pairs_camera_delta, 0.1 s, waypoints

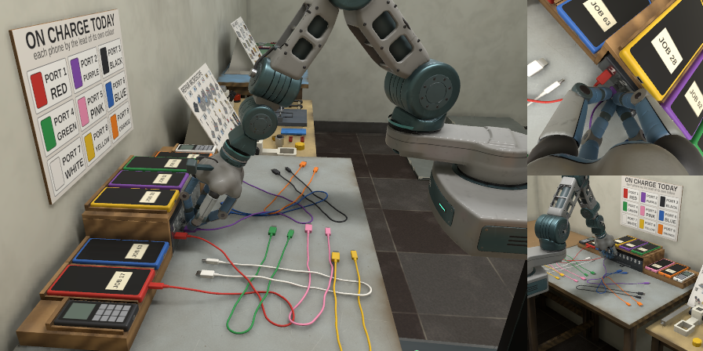R -147 91 933, -52 78 35, -2 -42 91, 13, tips 0 -20 158, 7 0 157, 0 11 158, -8 0 156. Base. Camera 530, 0 -91 -42

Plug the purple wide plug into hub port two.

position x=+0 y=-1 z=+1 rotation rx=+0.4 ry=-3.6 rz=+4.1 grip=-13 thumb thumb_x=+0 thumb_y=+15 thumb_z=-7 index index_x=-16 index_y=+0 index_z=-9 middle middle_x=+0 middle_y=-20 middle_z=-11 ring ring_x=+15 ring_y=+0 ring_z=-9 | base forward=+0 left=+0 turn_left=+0.0
